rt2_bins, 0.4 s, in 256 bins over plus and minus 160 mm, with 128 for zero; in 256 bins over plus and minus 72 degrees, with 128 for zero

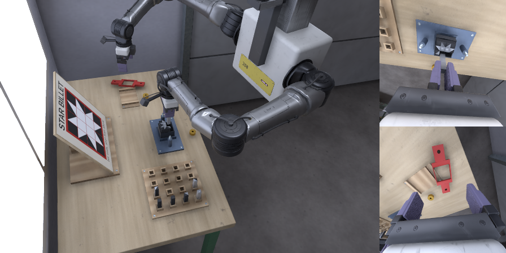R 465 -453 139, 0 0 -100, -60 -80 0, 94. L 442 -72 145, 0 0 -100, -25 -97 0, 12. Camera 862 683 1034, -38 -55 -75, -86 51 7

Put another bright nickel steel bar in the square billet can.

0 128 128 128 128 128 128 0 128 128 121 127 129 128 230
